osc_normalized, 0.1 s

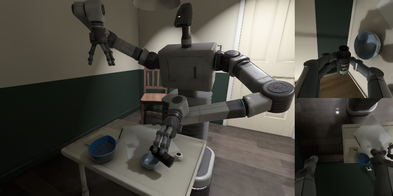R 582 -304 354, 0 0 -100, 0 100 0, 126, tips 0 -75 146, 12 74 147, -12 74 147. L 736 100 69, 90 4 -44, -44 -6 -90, 27, tips 0 21 145, 12 -23 147, -12 -23 147. Camera 1128 276 380, -84 -48 -27, -49 87 -1

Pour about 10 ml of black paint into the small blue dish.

[0.000, 0.000, 0.000, 0.000, 0.000, 0.000, -1.00, 0.000, 0.000, 0.000, 0.000, 0.000, 0.000, 0.000, 0.000, 0.000, 0.000, 0.000, 0.005, 0.016, -0.002, 0.000, 0.81, 0.000, 0.000, 0.000, 0.000, 0.000, 0.000, 0.000, 0.000, 0.000]
